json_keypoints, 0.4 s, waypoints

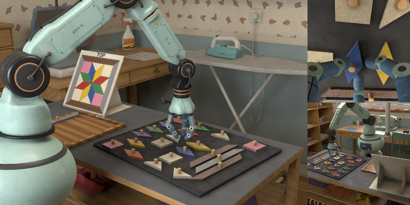R 492 -176 848, 1 0 -100, 83 -55 1, 25, tips 0 -20 146, 17 10 146, -18 11 146. Base. Camera -631 -1018 1413, 72 63 -30, 65 -76 -2
{"arm": {"points": [491.0, -176.2, 967.7, 473.5, -163.9, 847.6, 511.0, -188.7, 848.0], "thumb": [0.0, -20.4, 145.9], "index": [17.4, 10.3, 146.1], "middle": [-17.9, 10.6, 146.4]}, "base": [0.0, 0.0, 0.000]}

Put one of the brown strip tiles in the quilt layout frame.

{"arm": {"points": [512.2, -295.6, 959.9, 494.8, -282.3, 839.7, 531.3, -309.3, 840.1], "thumb": [0.0, -20.5, 145.9], "index": [18.2, 10.1, 146.2], "middle": [-18.8, 11.0, 146.4]}}
